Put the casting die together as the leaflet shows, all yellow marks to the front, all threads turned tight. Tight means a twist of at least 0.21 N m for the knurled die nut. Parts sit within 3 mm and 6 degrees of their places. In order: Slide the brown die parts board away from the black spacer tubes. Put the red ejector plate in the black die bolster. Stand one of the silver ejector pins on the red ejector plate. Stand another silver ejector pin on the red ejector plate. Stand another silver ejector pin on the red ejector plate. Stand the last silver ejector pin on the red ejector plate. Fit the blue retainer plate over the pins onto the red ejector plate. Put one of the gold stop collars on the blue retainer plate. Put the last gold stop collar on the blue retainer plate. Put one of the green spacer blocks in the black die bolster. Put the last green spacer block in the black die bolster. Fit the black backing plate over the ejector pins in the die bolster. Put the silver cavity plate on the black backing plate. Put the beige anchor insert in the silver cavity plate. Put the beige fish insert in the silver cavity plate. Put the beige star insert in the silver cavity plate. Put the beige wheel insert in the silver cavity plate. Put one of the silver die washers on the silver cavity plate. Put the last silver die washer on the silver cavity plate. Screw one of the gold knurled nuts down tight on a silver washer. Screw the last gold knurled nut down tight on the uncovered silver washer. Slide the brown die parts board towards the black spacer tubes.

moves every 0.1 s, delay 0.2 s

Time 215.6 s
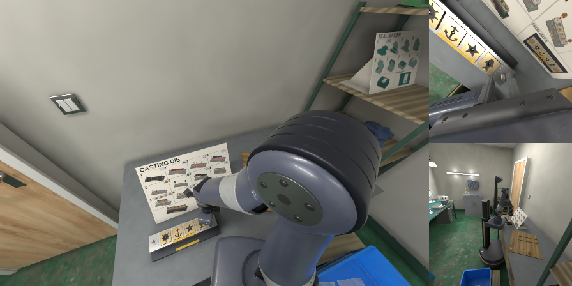C545 R503665304499600500524501597028e529531273 E509545

R566502517500521499500
R565503515500520499500
R567503515501521499500
R566503513501521499500
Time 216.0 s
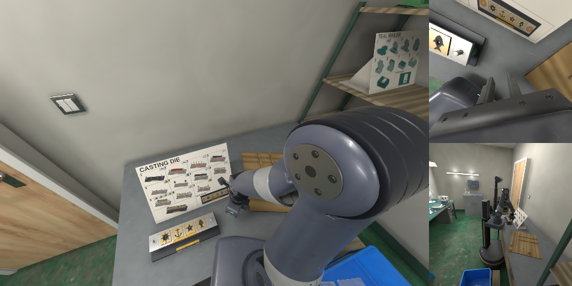C545 R531666311499600500552501585028e539531276 E509545

R566503512500520499500
R567503511500520499500
R567503510500520499500
R568503509500521498500
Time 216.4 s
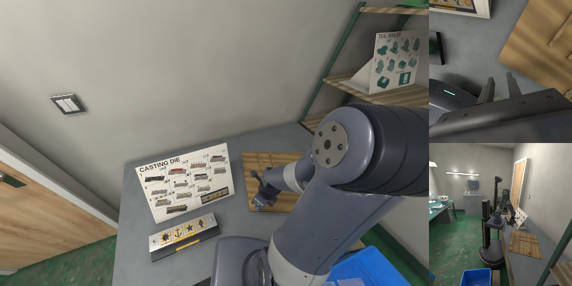C545 R559667316499600500576501566028e551532280 E509545

R566502508500521498500
R567502507500521499500
R568503506499520499500
R567505504499519499500
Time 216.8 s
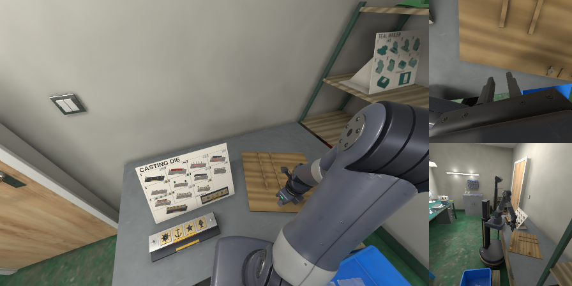C545 R587668320499600500592500538028e565536285 E509545

R565507504500517499500
R557513503500512499500
R547520503500507499500
R527522502500503499500
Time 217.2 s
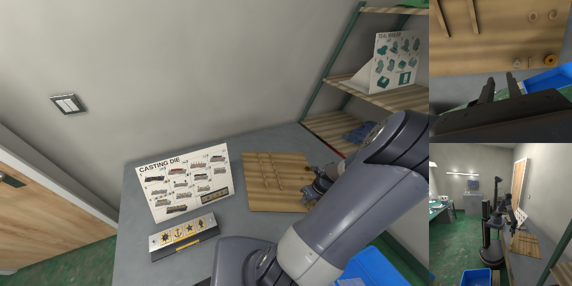C545 R614672321499600500599501515028e580543289 E509545

R510520501
R502512500
hold
hold
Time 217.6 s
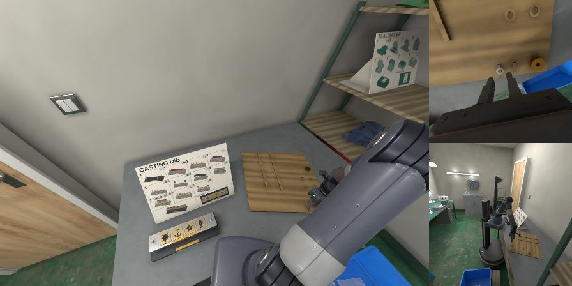C545 R622680322500600500599500512028e588549293 E509545

R499500500
hold
R499508501500500500504
R499522501
R499526501
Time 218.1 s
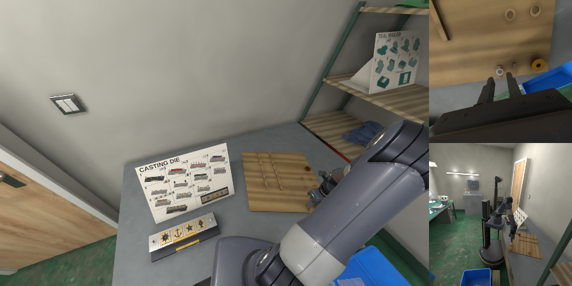C545 R621681322500600500599500512032e588550294 E509545

R499518501
R499508500
hold
R499500499
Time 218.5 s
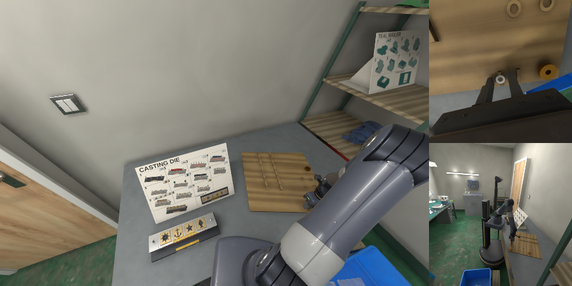C545 R621689322500600500599500512032e592555297 E509545

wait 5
R499500499
hold
hold
hold
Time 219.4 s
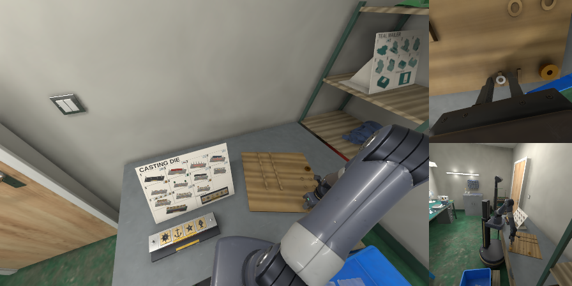C545 R621689322500600500599500512032e592555297 E509545

R500499500500500500497
hold
R500499500500500500497
hold
R499500499500500500497
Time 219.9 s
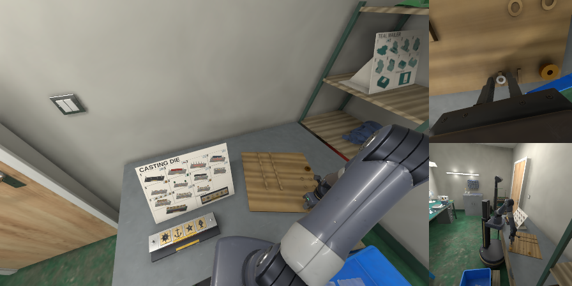C545 R621689322500600500599500512026e592555297 E509545

hold
R500500500500500500497
hold
R500499499500500500497
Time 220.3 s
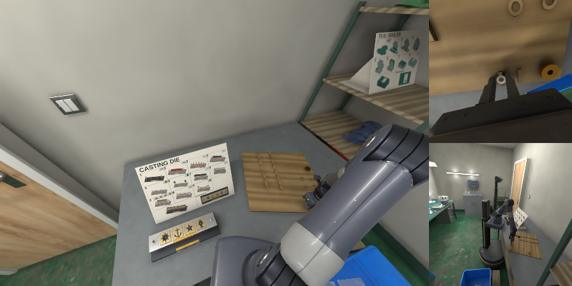C545 R621689322500600500599500512020e592555298 E509545

R499499499
R499499499500500500497
R500500500
R500500500
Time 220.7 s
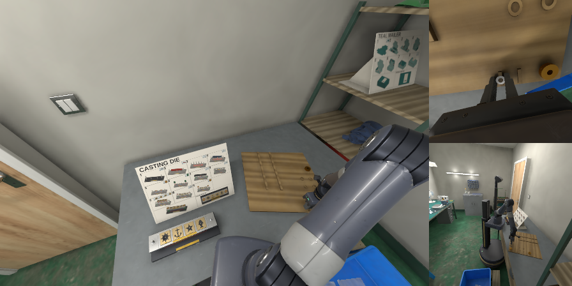C545 R621689322500600500599500512019e592555297 E509545

hold
hold
R491485498
R480472496500501500500
R460472494499505500500
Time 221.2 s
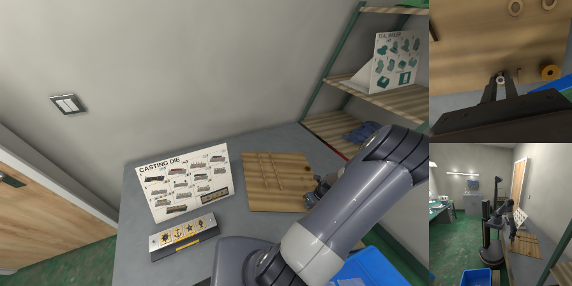C545 R619687322500600499599500512019e590553296 E509545

R442480491498508500500
R434485489497510500500
R432487489497511500500
R433488489497512501500
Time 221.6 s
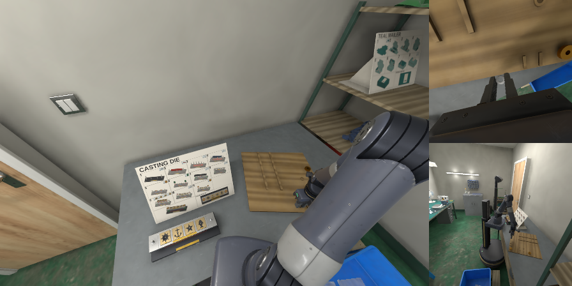C545 R597677318500600497600500501019e574542292 E509545

R431488489497513501500
R432488489497512501500
R431488489497512502500
R431487489497513502500
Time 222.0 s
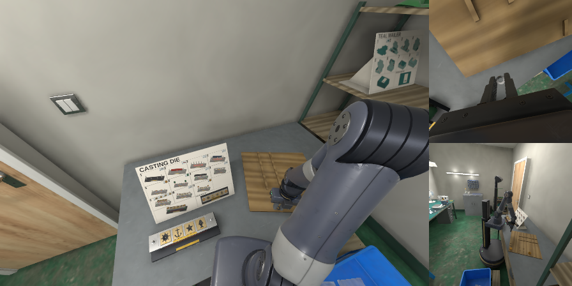C545 R568672314500600492599499483019e557535288 E509545

R432487490497513502500
R432488490497512502500
R432488489497512503500
R430487489497512503500
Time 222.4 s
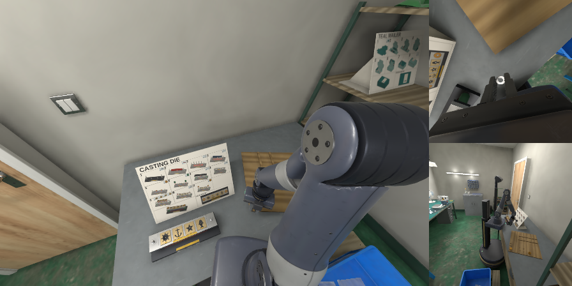C545 R539667309497599488594499465019e543532280 E509545

R431488489497512503500
R434491490498510503500
R443496492498507503500
R461506495499504502500
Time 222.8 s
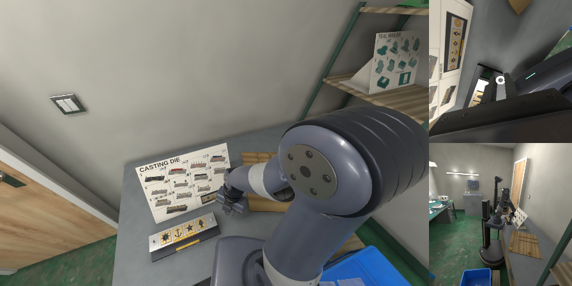C545 R510662304493599486587499450019e534531275 E509545

R481514498
R494512500
R499506501
hold
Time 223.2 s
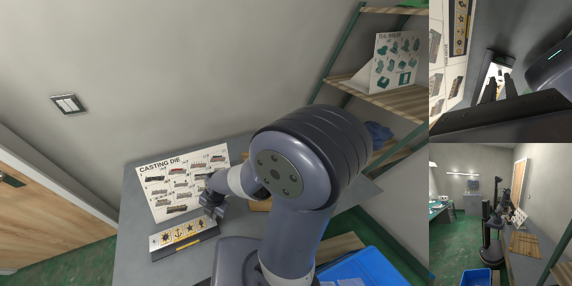C545 R499666302492599486585500447019e527533279 E509545

hold
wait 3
R502500500
hold
hold
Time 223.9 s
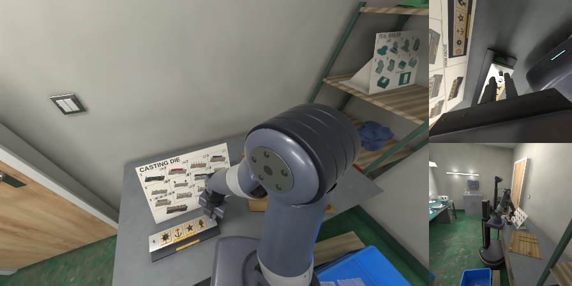C545 R499667303491599486585500447019e526534280 E509545

hold
R500500498499500500500
R500501497
R500503498
R501504499
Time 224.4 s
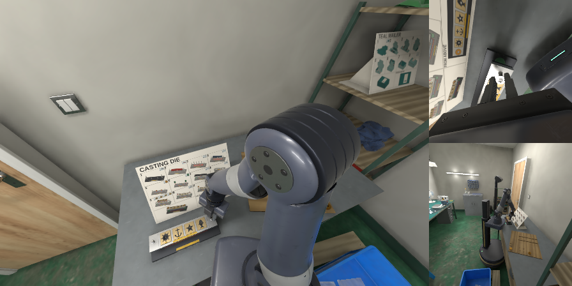C545 R499667302491598485585500447019e526534280 E509545

R501503500
R501503500
hold
R500501499
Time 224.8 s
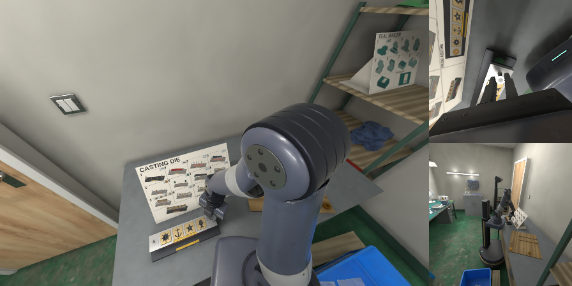C545 R499668302491598485585500447019e525534281 E509545

R500501498502500499500
R500501498504500497500
R501502499508500495500
R501502500510500493500
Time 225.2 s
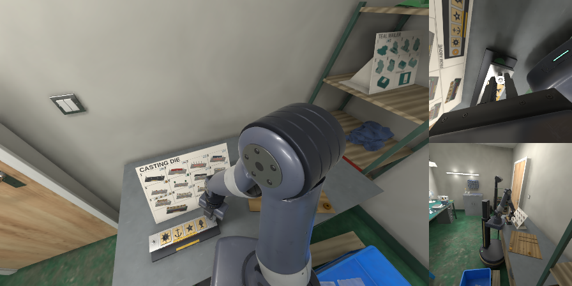C545 R499669302492599487585499447019e524534281 E509545

R501501500507500495497
R501500500503500499500
hold
hold
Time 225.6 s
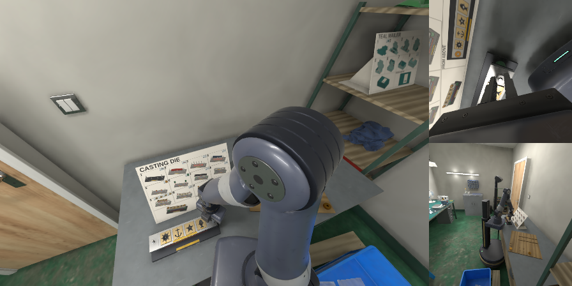C545 R499670302500600498585499447018e522534278 E509545

hold
hold
R500503500501500500500
R500507499501500499500
R501508499
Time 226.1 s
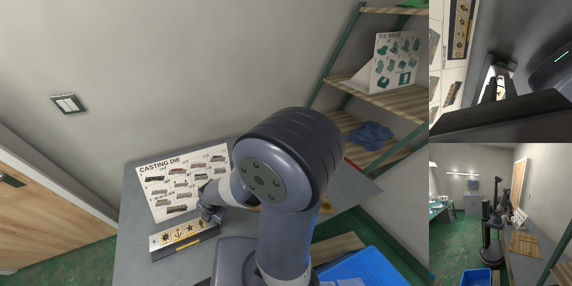C545 R499671302499600498585500447018e522534278 E509545

R501506500
R501503500
hold
hold
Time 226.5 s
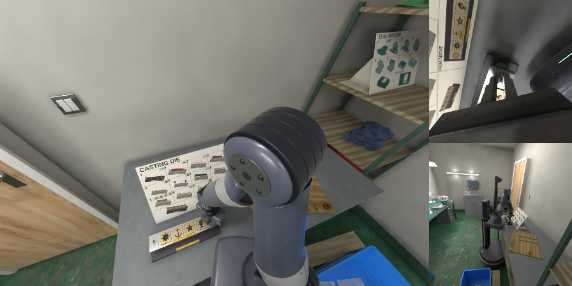C545 R499673302500600499585499447018e520535280 E509545

R500502499500500500507
hold
hold
R500502500
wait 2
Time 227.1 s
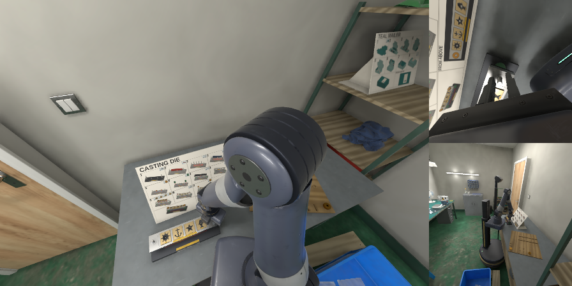C545 R499673302500600499585500447025e520535280 E509545

R506485502
R515471505500498500500
R536474512500492500500
R555487519500485500500
R564498522500478500500
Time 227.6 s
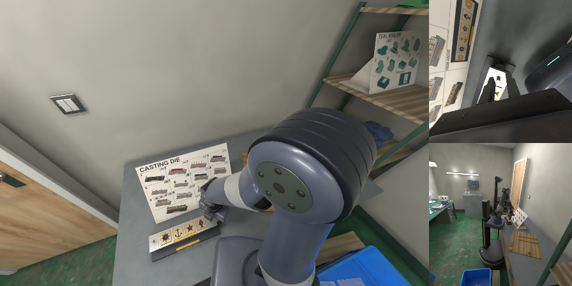C545 R506664305500600499588500452025e530531273 E509545

R567503522500472499500
R566505520500471499500
R567505519501471499500
R568505517501471499500
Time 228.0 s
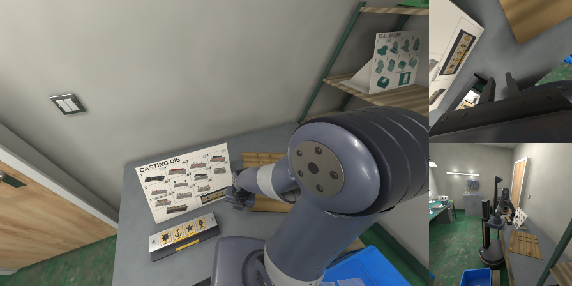C545 R534665314499600499599500487025e541531277 E509545

R569505515501470499500
R569505513500470499500
R569505512500470499500
R568505509501471499500
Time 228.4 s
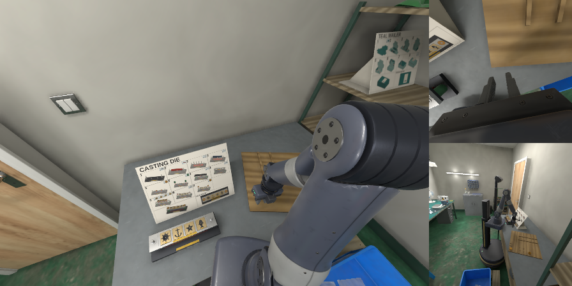C545 R563667321499600499595501531025e553533283 E509545

R569506507501471499500
R569506505500471498500
R570505503500470498500
R568505501500471499500
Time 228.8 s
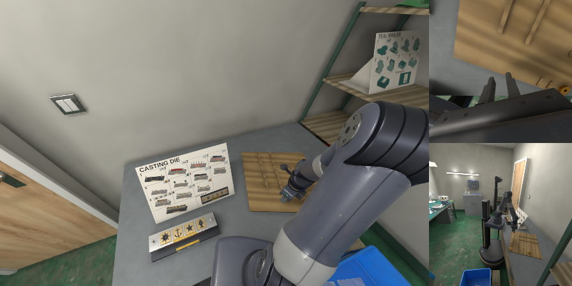C545 R592669324499600499573501569025e568538288 E509545

R568505500500471499500
R567505498500471499500
R566506496500473499500
R563509496500479499500
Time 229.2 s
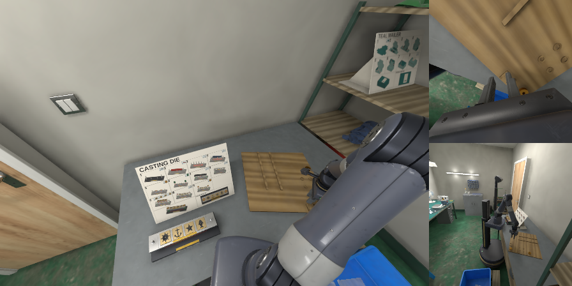C545 R621671324500600500536500593025e583545290 E509545

R553511497500487500500
R534515498500494500500
R516518499500498499500
R503512500
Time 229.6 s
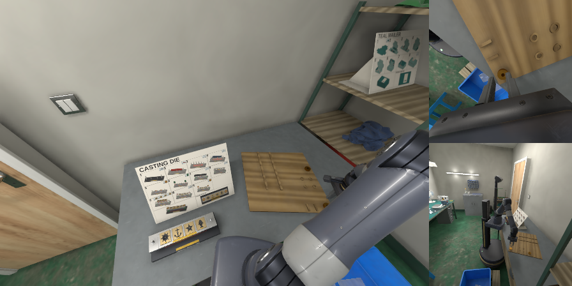C545 R644676323499600499515501599025e597555291 E509545

hold
hold
hold
hold
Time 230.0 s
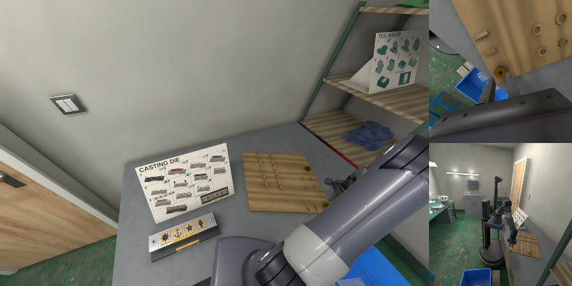C545 R645679323500600499514501599025e599557292 E509545

hold
hold
R499499500
hold
hold
R499500499
hold
R499499499500500500519
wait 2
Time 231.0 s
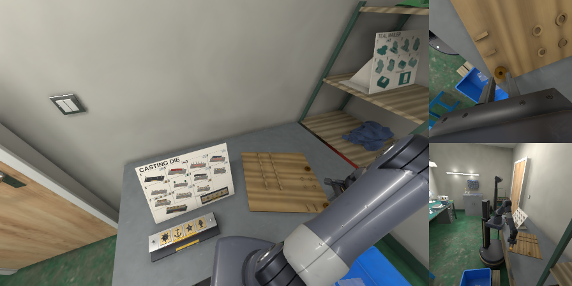C545 R645679323500600499514501599028e599557292 E509545

R500500500
hold
hold
R499508499
